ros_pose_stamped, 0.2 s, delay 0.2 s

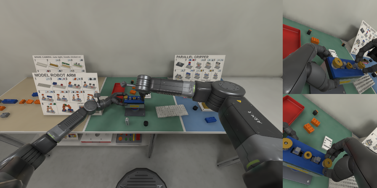R 526 -9 989, 0 -1 -100, 99 -13 0, 22, tips 14 26 125, 24 63 126, 7 63 125, -10 40 65, -22 39 59. L 527 105 954, 0 -94 -34, -100 0 0, 53, tips 15 -13 124, 24 -81 126, 6 -81 125, -10 -43 56, -22 -42 51. Base. Head 0 45. Camera 75 1 1470, 71 0 -71, 0 -100 0
right_pose: {position: {x: 0.5261, y: -0.0089, z: 0.9885}, orientation: {x: 0.752, y: 0.659, z: -0.004, w: 0.001}}
right_gripper: {position: 0.0219}
right_thumb: {thumb_x: 0.0137, thumb_y: 0.0259, thumb_z: 0.1249}
right_index: {index_x: 0.0244, index_y: 0.0629, index_z: 0.1256}
right_middle: {middle_x: 0.0066, middle_y: 0.0627, middle_z: 0.1252}
right_ring: {ring_x: -0.0099, ring_y: 0.0396, ring_z: 0.0649}
right_little: {little_x: -0.0216, little_y: 0.0385, little_z: 0.0588}
left_pose: {position: {x: 0.5274, y: 0.1048, z: 0.9536}, orientation: {x: 0.578, y: -0.581, z: 0.405, w: 0.406}}
left_gripper: {position: 0.0528}
left_thumb: {thumb_x: 0.0153, thumb_y: -0.0132, thumb_z: 0.1242}
left_index: {index_x: 0.0240, index_y: -0.0812, index_z: 0.1255}
left_middle: {middle_x: 0.0059, middle_y: -0.0807, middle_z: 0.1250}
left_ring: {ring_x: -0.0098, ring_y: -0.0431, ring_z: 0.0562}
left_little: {little_x: -0.0217, little_y: -0.0417, little_z: 0.0512}
base: {forward: 0.0000, left: 0.0000, turn_left: 0.000}
head: {pan: 0.001, tilt: 0.784}

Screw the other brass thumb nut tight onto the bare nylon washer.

right_pose: {position: {x: 0.5269, y: -0.0096, z: 0.9894}, orientation: {x: 0.614, y: 0.789, z: 0.000, w: -0.002}}
right_gripper: {position: 0.0039}
right_thumb: {thumb_x: 0.0152, thumb_y: 0.0382, thumb_z: 0.1221}
right_index: {index_x: 0.0233, index_y: 0.0569, index_z: 0.1241}
right_middle: {middle_x: 0.0061, middle_y: 0.0583, middle_z: 0.1237}
right_ring: {ring_x: -0.0103, ring_y: 0.0402, ring_z: 0.0637}
right_little: {little_x: -0.0207, little_y: 0.0391, little_z: 0.0576}
left_pose: {position: {x: 0.5276, y: 0.1048, z: 0.9535}, orientation: {x: 0.578, y: -0.581, z: 0.404, w: 0.406}}
left_gripper: {position: 0.0380}
left_thumb: {thumb_x: 0.0158, thumb_y: -0.0282, thumb_z: 0.1222}
left_index: {index_x: 0.0230, index_y: -0.0744, index_z: 0.1244}
left_middle: {middle_x: 0.0061, middle_y: -0.0729, middle_z: 0.1233}
left_ring: {ring_x: -0.0099, ring_y: -0.0433, ring_z: 0.0561}
left_little: {little_x: -0.0211, little_y: -0.0409, little_z: 0.0519}
base: {forward: 0.0000, left: 0.0001, turn_left: 0.000}
head: {pan: 0.000, tilt: 0.784}
